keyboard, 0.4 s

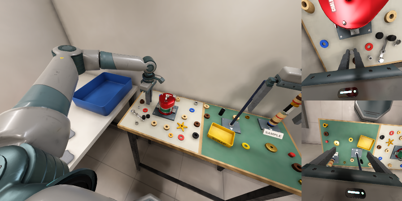R 455 326 283, 0 100 0, -90 0 44, 128. L -13 523 561, 0 100 0, -44 0 -90, 18. Base. Camera 1319, 0 68 74, 100 0 0

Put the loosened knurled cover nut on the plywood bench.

L> f1 z10
